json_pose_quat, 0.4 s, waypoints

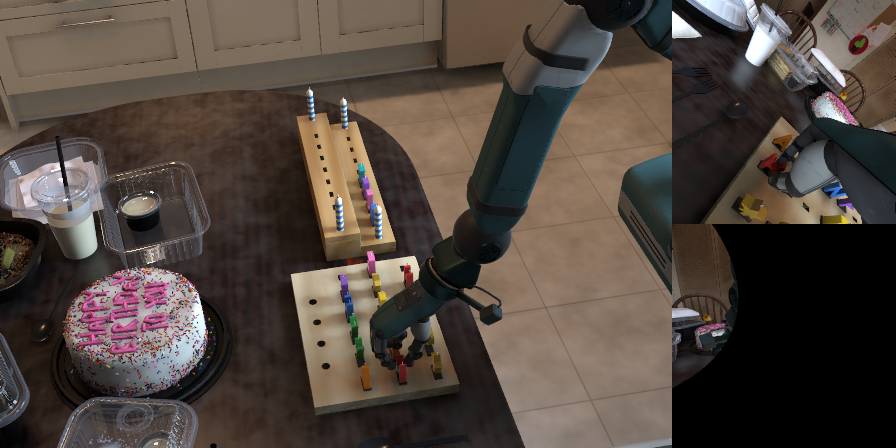R 66 521 45, 3 0 -100, 0 100 0, 2, tips 15 35 124, 16 60 125, 6 43 74. Base. Camera -788 694 1016, 77 -8 -63, -16 -99 -6
{"arm": {"position": [0.066, 0.521, 0.045], "rotation": [0.014, 0.000, 1.000, -0.001], "gripper": 0.002, "thumb": [0.015, 0.035, 0.124], "index": [0.016, 0.060, 0.125], "middle": [0.006, 0.043, 0.074]}, "base": [0.000, 0.000, 0.000]}

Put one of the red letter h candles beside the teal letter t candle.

{"arm": {"position": [0.066, 0.522, 0.056], "gripper": 0.000, "thumb": [0.015, 0.039, 0.124], "index": [0.016, 0.058, 0.125]}}
